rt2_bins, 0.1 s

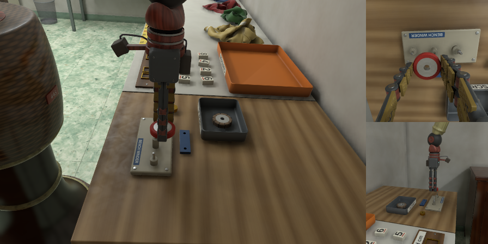R 516 -137 859, -1 -1 -100, -7 100 -1, 54. Camera 561 -575 1204, 0 79 -61, 100 5 6

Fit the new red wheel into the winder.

0 124 143 128 128 128 128 161
